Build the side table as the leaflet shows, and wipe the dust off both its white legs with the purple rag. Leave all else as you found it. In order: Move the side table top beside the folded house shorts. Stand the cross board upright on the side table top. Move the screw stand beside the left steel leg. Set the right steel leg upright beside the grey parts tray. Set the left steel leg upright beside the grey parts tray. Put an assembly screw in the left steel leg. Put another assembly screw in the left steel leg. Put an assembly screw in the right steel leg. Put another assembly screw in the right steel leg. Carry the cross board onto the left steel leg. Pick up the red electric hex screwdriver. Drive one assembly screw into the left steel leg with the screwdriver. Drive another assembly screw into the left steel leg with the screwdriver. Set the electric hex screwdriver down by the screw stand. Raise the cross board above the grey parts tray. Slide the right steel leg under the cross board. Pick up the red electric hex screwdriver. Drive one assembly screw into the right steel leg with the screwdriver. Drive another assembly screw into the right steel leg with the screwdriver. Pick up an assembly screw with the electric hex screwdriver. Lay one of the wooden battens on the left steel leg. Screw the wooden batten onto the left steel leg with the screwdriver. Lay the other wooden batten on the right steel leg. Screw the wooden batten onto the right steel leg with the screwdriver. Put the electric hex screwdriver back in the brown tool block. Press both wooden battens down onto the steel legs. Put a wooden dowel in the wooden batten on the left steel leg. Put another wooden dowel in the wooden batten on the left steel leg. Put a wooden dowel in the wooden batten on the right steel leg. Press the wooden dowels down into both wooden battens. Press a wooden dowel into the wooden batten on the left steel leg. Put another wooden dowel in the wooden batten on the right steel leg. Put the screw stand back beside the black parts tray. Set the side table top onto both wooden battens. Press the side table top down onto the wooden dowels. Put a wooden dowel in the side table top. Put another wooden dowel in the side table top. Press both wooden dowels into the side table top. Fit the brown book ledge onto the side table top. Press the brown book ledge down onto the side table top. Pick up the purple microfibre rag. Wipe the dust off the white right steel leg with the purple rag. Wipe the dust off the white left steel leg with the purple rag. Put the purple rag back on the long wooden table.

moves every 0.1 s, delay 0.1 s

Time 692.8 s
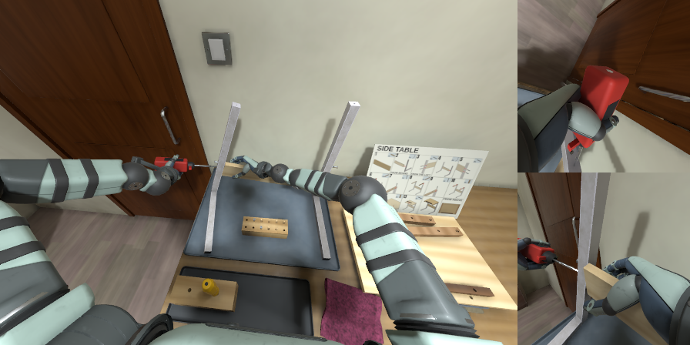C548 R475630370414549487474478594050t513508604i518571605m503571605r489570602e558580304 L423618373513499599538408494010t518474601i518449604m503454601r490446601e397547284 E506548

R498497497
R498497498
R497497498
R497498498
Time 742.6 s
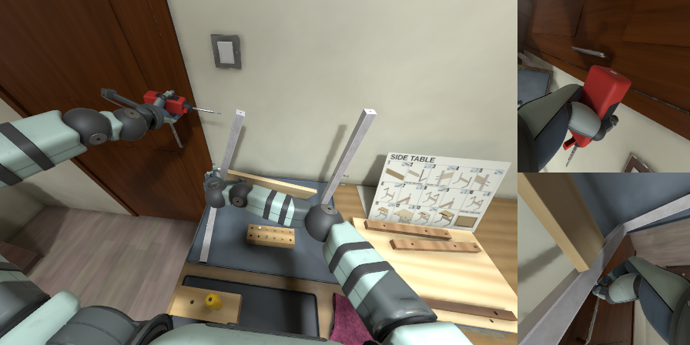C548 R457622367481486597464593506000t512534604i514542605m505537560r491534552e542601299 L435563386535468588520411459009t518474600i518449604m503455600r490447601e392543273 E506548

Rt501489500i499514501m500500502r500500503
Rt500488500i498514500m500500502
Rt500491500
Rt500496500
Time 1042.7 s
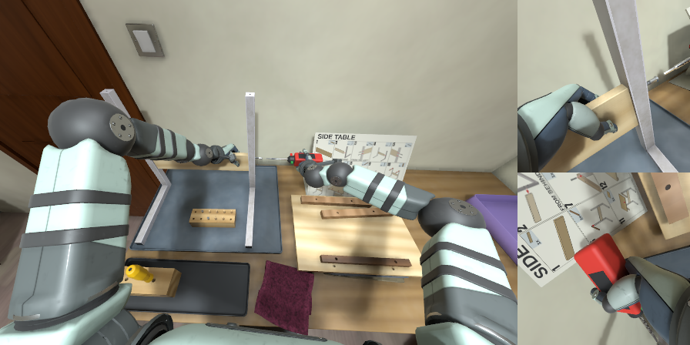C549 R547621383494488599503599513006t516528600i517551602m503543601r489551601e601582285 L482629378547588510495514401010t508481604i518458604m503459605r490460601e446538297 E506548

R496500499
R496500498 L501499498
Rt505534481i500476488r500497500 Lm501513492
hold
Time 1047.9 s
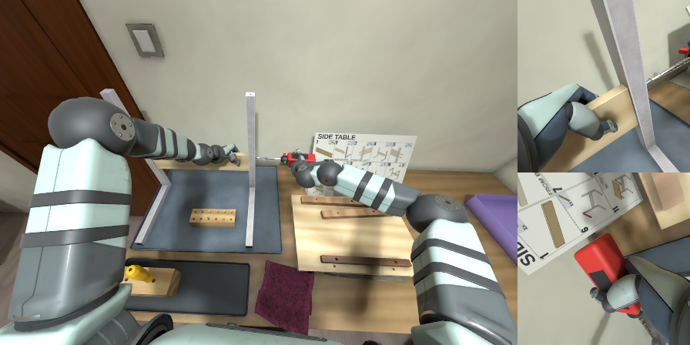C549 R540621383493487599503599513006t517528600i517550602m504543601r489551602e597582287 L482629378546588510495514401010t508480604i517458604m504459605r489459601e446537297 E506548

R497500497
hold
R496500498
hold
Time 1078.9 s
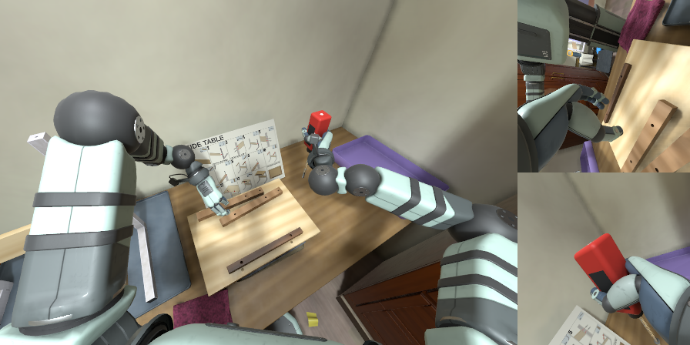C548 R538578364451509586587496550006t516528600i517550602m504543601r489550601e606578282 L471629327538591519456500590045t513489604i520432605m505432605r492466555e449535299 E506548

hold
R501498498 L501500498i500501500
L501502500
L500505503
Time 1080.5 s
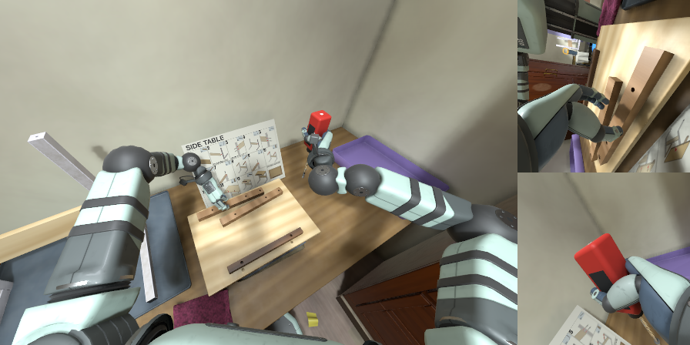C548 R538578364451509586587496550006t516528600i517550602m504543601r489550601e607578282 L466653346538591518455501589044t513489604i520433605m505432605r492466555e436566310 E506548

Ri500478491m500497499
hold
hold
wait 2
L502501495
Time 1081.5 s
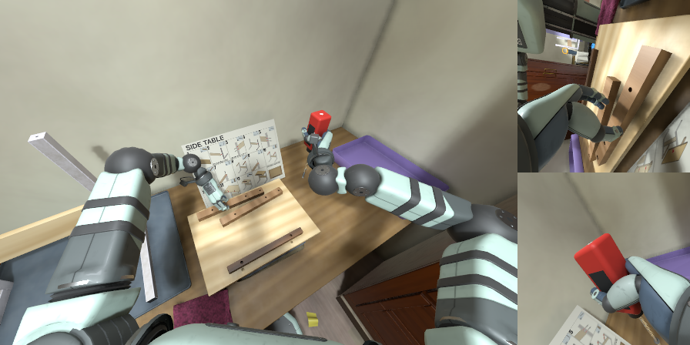C548 R538578364451509586587496550006t516528600i517551603m504543601r489550601e606578283 L466656346538591519455500589044t513489604i520433605m505432605r492466555e436568311 E506548

L502511495
L502511495
L503509495
L502506496
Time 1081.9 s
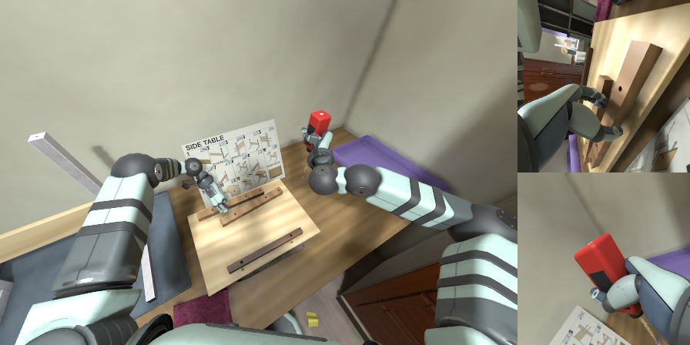C548 R538578364451509586587496550006t516528600i517551603m504543601r489550601e606578283 L466660346538591518455500589044t513489604i520433605m505432605r492466555e436573311 E506548

L502502496
L502500495
hold
hold
hold
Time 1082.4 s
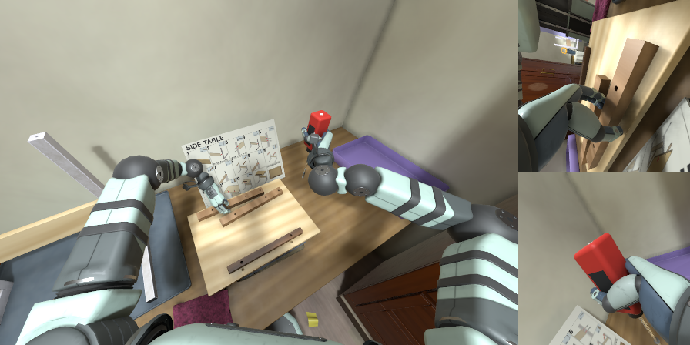C548 R538578364451509586587496550006t516528600i517551603m504543601r489550601e606578283 L466661346538591519455500589044t513489604i520433605m505432605r492466555e436573311 E506548

Lt500496500i500504500m500504500
Lt500495500i500505500m500505500
Lt500495500i500505500m500505500
Lt500496500i500505500m500505500
Lt500496500i500505500m500505500
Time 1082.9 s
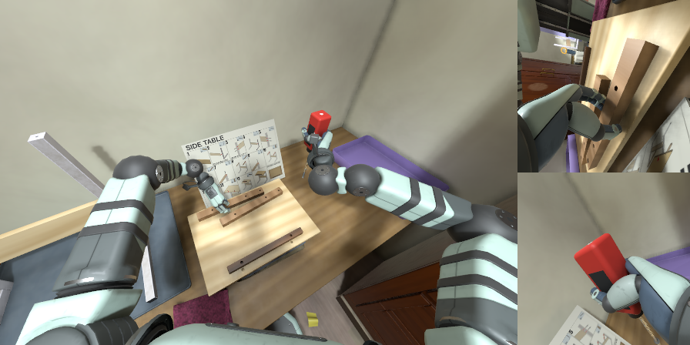C548 R538578364451509586587496550006t516528600i517551603m504543601r489550601e606578283 L466661346538591519455500589035t513485604i520438605m505437605r492466555e436573311 E506548

Lt500496500i500505500m500505500
Lt500496500i500501500m500505500
Lt500501500i500499500m500505500
Lt501482495i499510497m500509496r500500499
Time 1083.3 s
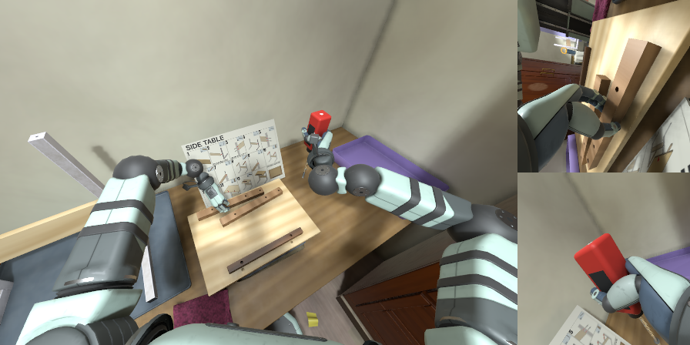C548 R538578364451509586587496550006t516528600i517551603m504543601r489550601e606578283 L466661346538591519455500589028t513482605i520441606m505442606r492466555e436573311 E506548

Rt505534481i500477489r501494498 Lt504463484i498520493m499517491r500500498
Lt507452471i497526489m499523487r500500497
hold
Li497526489m500524488r500500498
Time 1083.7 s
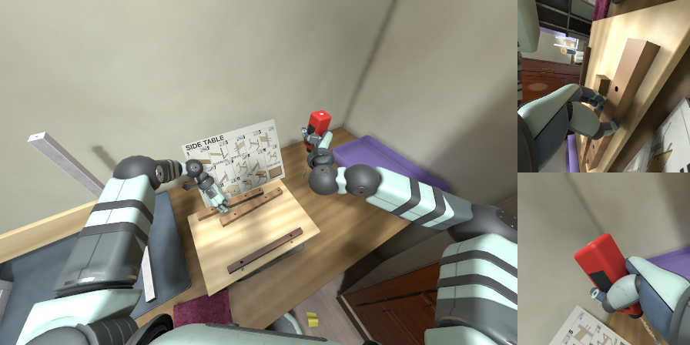C548 R538578364451509586587496550006t516528600i516550602m504543601r489550601e606578282 L466661346538591519455500589023t513479604i519443605m505443605r492466552e436573311 E506548

Lr500500498
Lm500524487r500500498
hold
Lt506455472i498528488r500500498
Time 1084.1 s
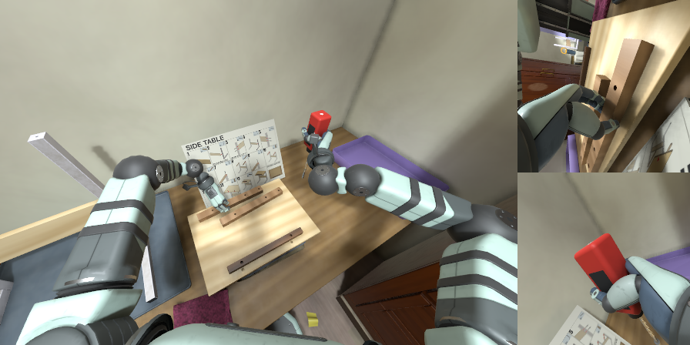C548 R538578364451509586587496550006t516528600i516550602m504543601r489550601e606578283 L466661346538591519455500590023t514478604i518442605m504443605r492466550e436573311 E506548

hold
hold
Lt504455472i495527488r500499499
hold
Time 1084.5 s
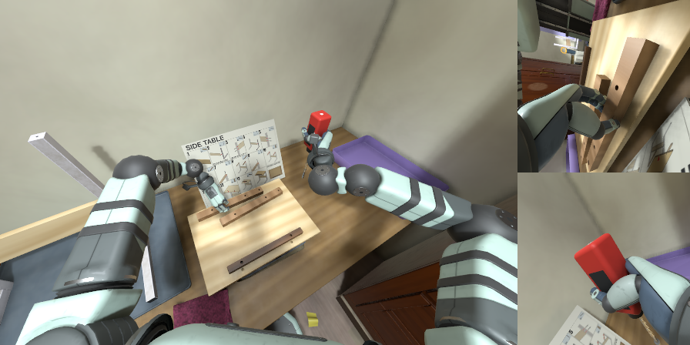C548 R538578364451509586587496550006t516528600i516550602m504543601r489550601e606578283 L466661346538591519455500589023t514479604i522443605m505443605r492466548e436573311 E506548

Lt499470488i495509498m498507498r500502501
Lt492501500i494504500m496505500
Lt493501501i494506500m496508500
Lt496499501i495510499m498512499
Lt498496501i498510498m501513497
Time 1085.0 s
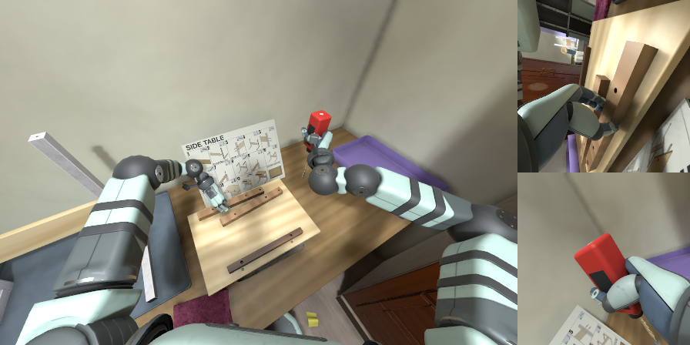C548 R538578364451509586587496550006t516528600i516550602m504543601r489550601e606578283 L466661346538591519455500589027t509483605i516443606m501444606r492468550e436573311 E506548

Lt500491499i501507497m503511495
hold
hold
hold
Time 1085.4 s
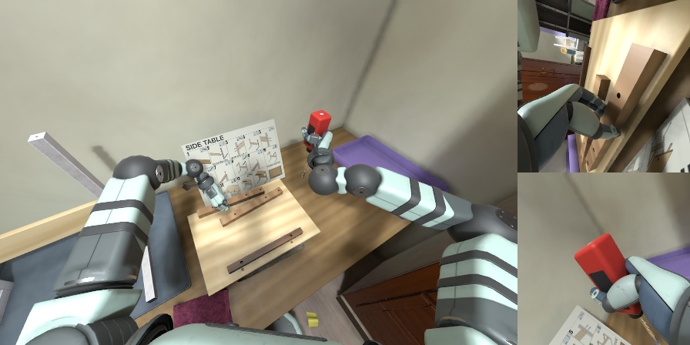C548 R538578364451509586587496550006t516528600i516550602m504543601r489550601e606578283 L466661346538591519455500589026t508488606i515449604m502450605r492468550e436573311 E506548

hold
L502498495
L502495495
L502488495
L503482494
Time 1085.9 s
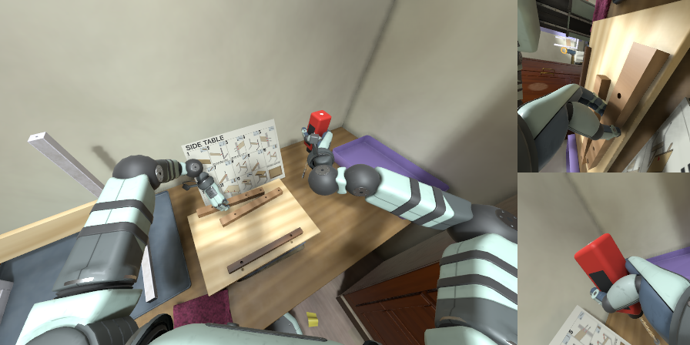C548 R538578364451509586587496550006t516528600i516550602m504543601r489550601e606578282 L466660346538591519455500589026t509488606i515449604m502450605r492468550e436571311 E506548

L505476491
L507472487
L510467483
L512465479500500500500
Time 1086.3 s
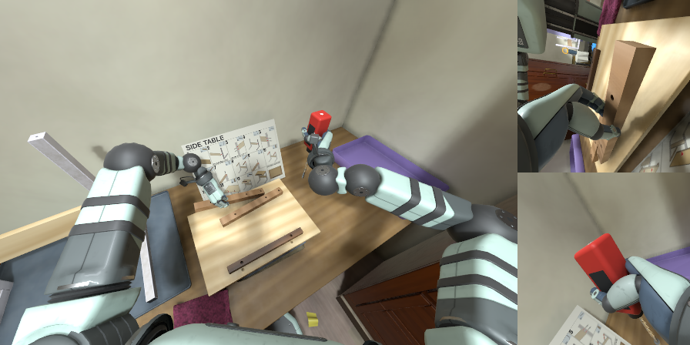C548 R538578364451509586587496550006t516528600i516550602m504543601r489550601e607578282 L467649343538591519455500589026t508488606i515449604m503450605r492468550e440558309 E506548

Rt504534481i500479491m500496498 L512466478
L510469480
L507479485
L505489490
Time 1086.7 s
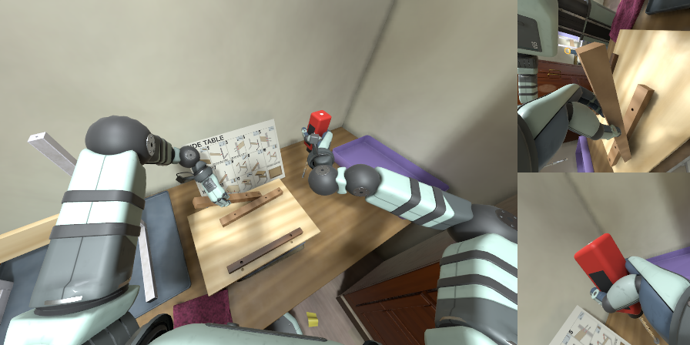C548 R538578364451509586587496550006t516528600i518550602m504543601r489550601e606578283 L471635336537591519455499589026t509488606i515449604m503450605r492468550e446544305 E506548

L503495495
hold
hold
hold
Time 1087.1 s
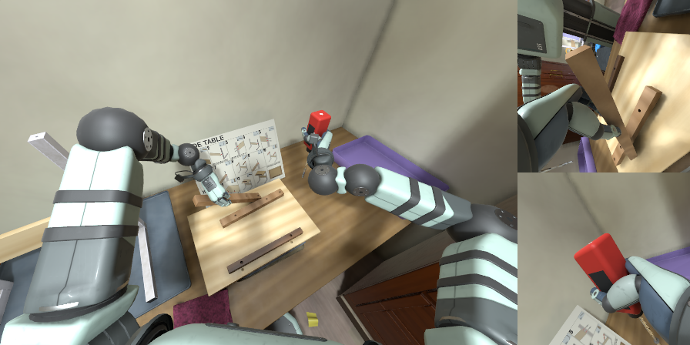C548 R538578364451510586587496550006t516528600i518550602m504543601r489550601e606578283 L472634335537591519455500589026t509488606i515449604m503450605r492468550e447543304 E506548

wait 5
L501500496
hold
hold
hold
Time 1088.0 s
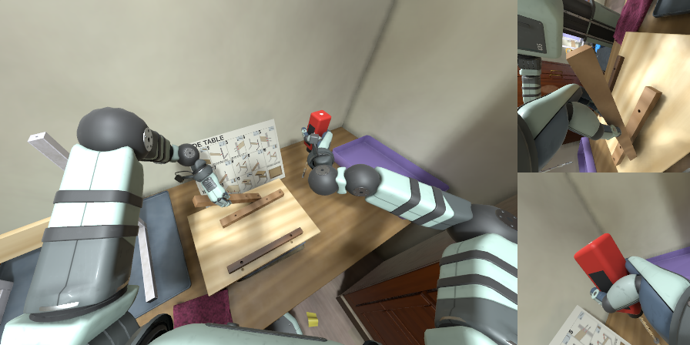C548 R538578364451509586587496550006t516528600i518550602m504543601r489550601e606578283 L472634335537591519455500589026t509488606i515449604m503450605r492468550e447543304 E506548

hold
L500501497
L498503497
L494509499
L490514501
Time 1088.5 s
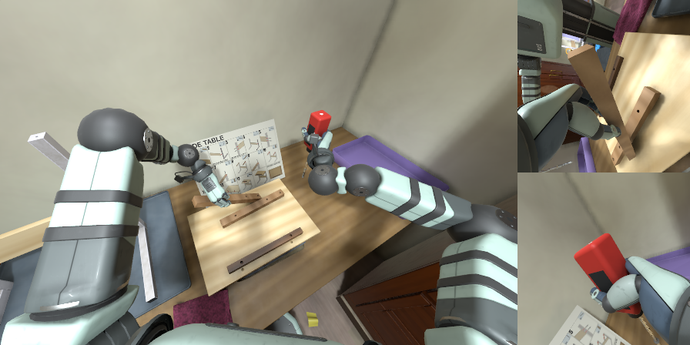C548 R538578364451509586587496550006t516528600i518550602m504543601r489550601e606578283 L471635335537591519455500589026t509488606i515449604m503450605r492468550e446543304 E506548

L487518502
L487519502
L488520502
L489521503
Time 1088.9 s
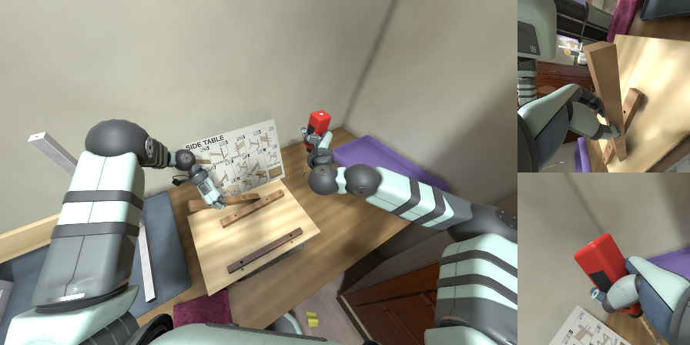C548 R538578364451510586587496550006t516528600i518550602m504543601r489550601e606578283 L465643337538591519455500589026t508488606i515449604m503450605r492468550e441552308 E506548

L491521503t503484496i505492502m502492501
L493520503t505476493i507488503m503487501
L495518501t506472489i508487502m504487500
L497515499t506476489i506495500m502496499
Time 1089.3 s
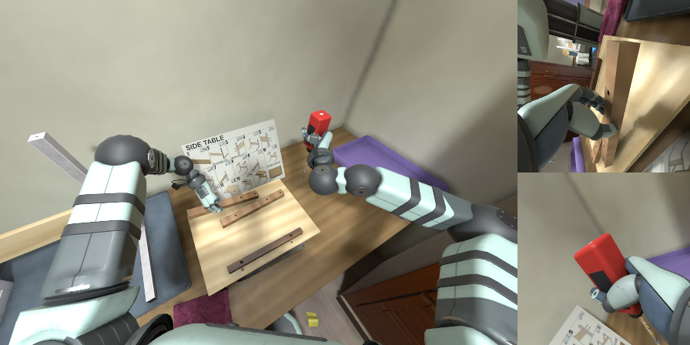C548 R538578364451510586587496550006t516528600i518550602m504543601r489550601e606578282 L461653340538591518455500589026t511476603i521437607m505437606r492468550e437562310 E506548

L500512498t504484493i501503499m499506498
L501511497t502495500i498507499
L501510496
L501509496
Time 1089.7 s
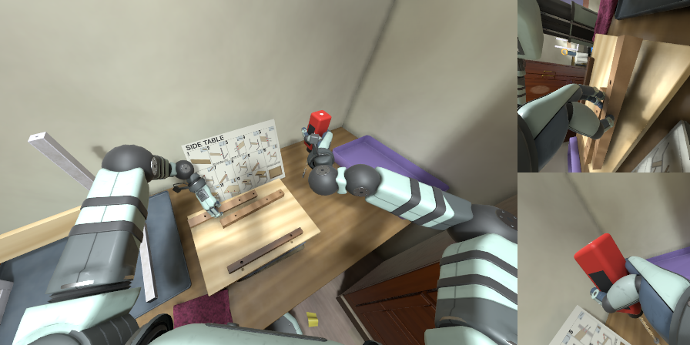C548 R538578364451509586587496550006t516528600i518550602m504543601r489550601e606578283 L460658341538591519455500589025t513471601i524433606m505433606r492468550e436567310 E506548

L502506496
L502502496
L502501495t498511503
Lt497516503
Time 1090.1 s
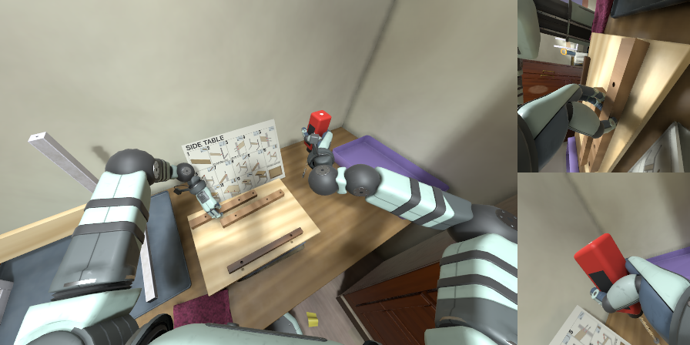C548 R538578364451509586587496550006t516528600i518550602m504543601r489550601e607578283 L459660341538591519455500589026t513474603i523435606m505436605r492468550e436568310 E506548

Lt496519503
Lt498507501
Lt500494499m500501499
Lt501489498
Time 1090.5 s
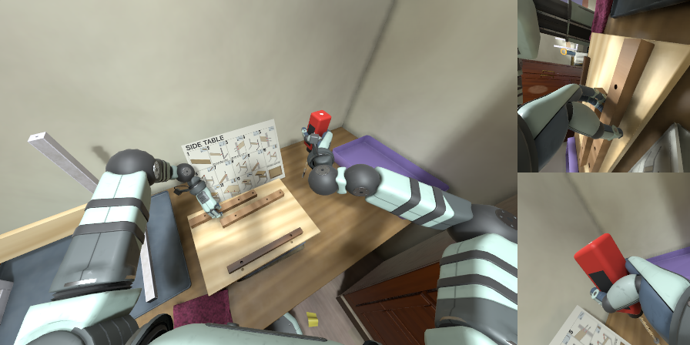C548 R538578364451509586587496550006t516528600i518550602m504543601r489550601e606578283 L459661340538591519455500589039t510490606i522438606m505440604r492468550e436569310 E506548

L502499497t501491498
Lm500501499
hold
Lt501497500
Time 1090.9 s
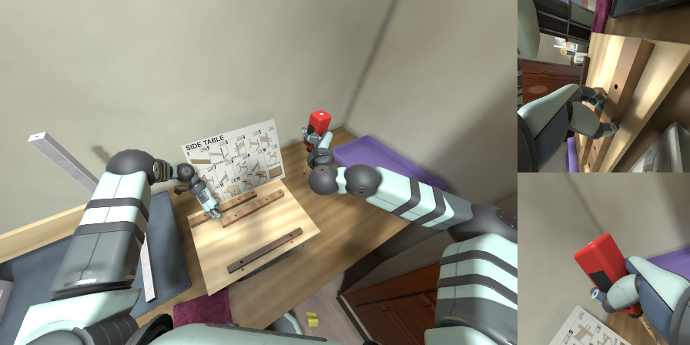C548 R538578364451509586587496550006t516528600i518550602m504543601r489550601e606578283 L459661341538591519455500589028t512480604i522438606m505440603r492468550e436569310 E506548

Lt501496500
Lt502495500
L502499496t501498500
L502498496t500501500m500501500
Li500499500m500499500
Lt499502500
Li500498500m500499500
